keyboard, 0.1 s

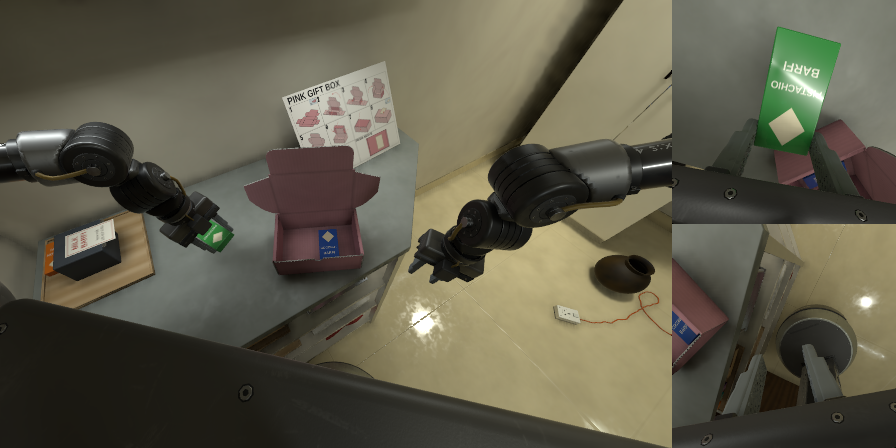R 192 508 233, -20 98 8, 90 21 -37, 40. L -293 531 337, 26 96 10, 52 -22 82, 55. Base. Head 11 54. Camera 652, 0 81 58, 100 0 0

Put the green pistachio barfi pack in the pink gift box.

L> d18 i1 e5 x10
